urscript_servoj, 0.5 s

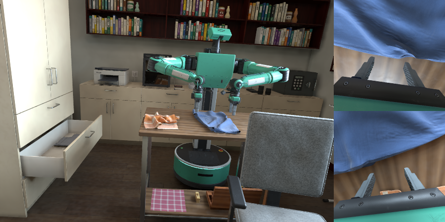R joints 89 42 -103 110 84 -78 -21, 533 -178 525, 0 0 -100, 100 0 0, 70. L joints 87 30 -101 106 83 -78 -12, 531 84 518, 0 0 -100, -100 -2 0, 71. Torso joints 609. Base. Camera 2075 -377 909, -97 -1 -26, -3 100 6
servoj([1.5504, 0.7406, -1.7924, 1.9247, 1.4675, -1.3578, -0.3746]) # right
rq_move(92) # right
servoj([1.5185, 0.5229, -1.7671, 1.8523, 1.4559, -1.3678, -0.2088]) # left
rq_move(91) # left
set_torso([0.609])
set_base([0.000, 0.000, 0.0000])

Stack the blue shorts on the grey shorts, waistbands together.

servoj([1.4997, 0.6598, -1.8008, 1.8790, 1.4243, -1.3301, -0.3286]) # right
servoj([1.4676, 0.4959, -1.7845, 1.8123, 1.4072, -1.3306, -0.2078]) # left
